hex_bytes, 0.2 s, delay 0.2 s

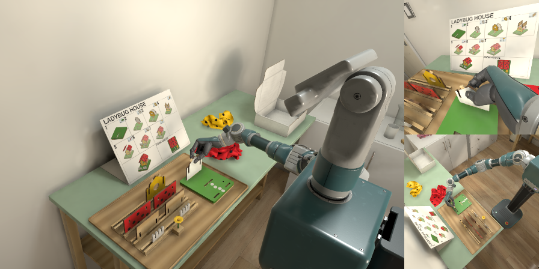R 22 800 1038, -47 69 -55, -81 -9 59, 0, tips 17 40 124, 22 55 125, 6 53 125, -10 43 56, -22 42 51. Base. Camera 903, 4 54 84, 100 -7 0

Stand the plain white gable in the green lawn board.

8177F87EE800800800F978067C580D7FF82C80880783A80D800800800800800800800800800
